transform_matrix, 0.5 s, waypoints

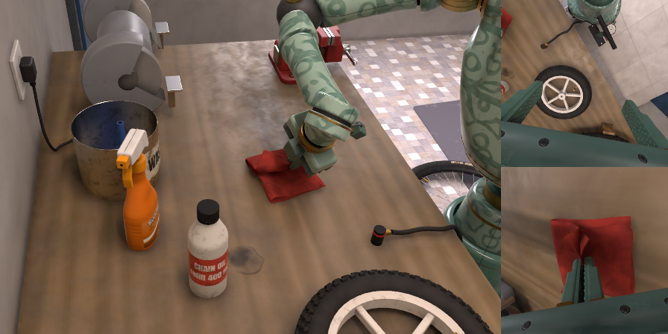R 356 -403 48, -31 -41 -86, 38 78 -50, 3. L 412 -5 432, 0 0 -100, 0 100 0, 110. Camera 1119 -65 723, -66 -38 -64, -54 84 5
right matrix: -0.874 0.376 -0.308 0.356 0.478 0.779 -0.406 -0.403 0.088 -0.502 -0.861 0.048; gripper: 0.003
left matrix: -1.000 0.001 0.000 0.412 0.001 1.000 0.001 -0.005 0.000 0.001 -1.000 0.432; gripper: 0.110

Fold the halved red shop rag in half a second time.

right matrix: -0.868 0.410 -0.281 0.365 0.495 0.764 -0.414 -0.390 0.045 -0.498 -0.866 0.040; gripper: 0.005
left matrix: -1.000 0.001 0.000 0.412 0.001 1.000 0.000 -0.004 0.000 0.000 -1.000 0.432
